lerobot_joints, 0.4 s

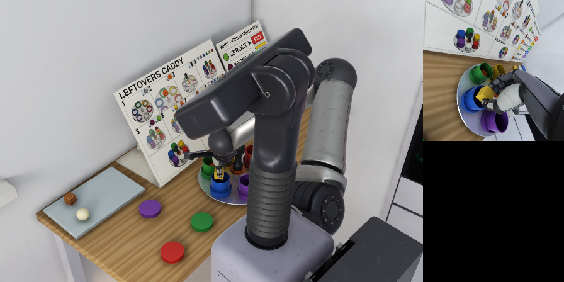R joints 149 50 11 128 -117 -63 121, 437 -286 85, 0 0 -100, 65 -76 0, 20, tips 13 23 104, 20 54 105, 5 55 105, -8 36 47. Torso joints 745. Base. Camera -259 413 950, 57 -55 -61, -69 -72 0
{"j1.pos": 149.1, "j2.pos": 50.2, "j3.pos": 11.2, "j4.pos": 127.9, "j5.pos": -116.8, "j6.pos": -63.4, "j7.pos": 121.1, "grip.pos": 24, "thumb_x.pos": 12.7, "thumb_y.pos": 22.5, "thumb_z.pos": 104.2, "index_x.pos": 19.7, "index_y.pos": 54.5, "index_z.pos": 105.4, "middle_x.pos": 5.3, "middle_y.pos": 55.0, "middle_z.pos": 104.7, "ring_x.pos": -8.2, "ring_y.pos": 35.7, "ring_z.pos": 47.4, "t1.pos": 745.1, "forward.pos": 0.0, "left.pos": 0.0, "turn_left.pos": 0.0}

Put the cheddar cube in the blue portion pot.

{"j1.pos": 147.1, "j2.pos": 50.8, "j3.pos": 10.8, "j4.pos": 127.9, "j5.pos": -119.2, "j6.pos": -63.1, "j7.pos": 122.5, "grip.pos": 6, "thumb_x.pos": 15.7, "thumb_y.pos": 44.2, "thumb_z.pos": 96.7, "index_x.pos": 18.1, "index_y.pos": 41.9, "index_z.pos": 101.3, "middle_x.pos": 4.6, "middle_y.pos": 45.2, "middle_z.pos": 100.9, "ring_x.pos": -8.2, "ring_y.pos": 34.9, "ring_z.pos": 48.1, "t1.pos": 745.2, "forward.pos": 0.1, "left.pos": 0.1, "turn_left.pos": 0.0}
